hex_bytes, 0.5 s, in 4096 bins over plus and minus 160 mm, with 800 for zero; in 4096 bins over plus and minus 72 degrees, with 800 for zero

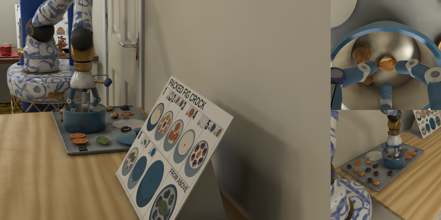R -266 484 1788, 0 100 0, -75 1 -66, 32, tips 0 -23 147, 21 12 146, -21 12 147. Base. Camera 1341, 0 25 97, 100 -1 0

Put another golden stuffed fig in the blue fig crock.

8037FD7C57FA801C52C59800800800800800800800800800800800800
